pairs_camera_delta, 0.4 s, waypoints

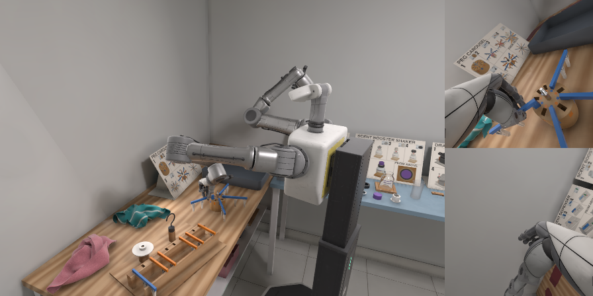R 420 -426 1763, -57 -37 73, 73 19 66, 104, tips 9 -10 133, 25 112 135, 7 113 135, -11 113 131. L -83 266 1528, -8 92 39, 53 37 -76, 4, tips 17 -41 134, 26 -60 135, 6 -61 135, -11 -47 60. Base. Camera 893, 0 -93 -36

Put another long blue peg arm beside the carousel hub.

R: position x=+0 y=+0 z=+0 thumb thumb_x=+0 thumb_y=+0 thumb_z=+0 index index_x=+0 index_y=+0 index_z=+0 | L: position x=+0 y=+4 z=+1 grip=-4 thumb thumb_x=-2 thumb_y=-11 thumb_z=-4 index index_x=-2 index_y=+5 index_z=-2 middle middle_x=+0 middle_y=+6 middle_z=-3 ring ring_x=+0 ring_y=+0 ring_z=+0 | base forward=+0 left=+0 turn_left=+0.0
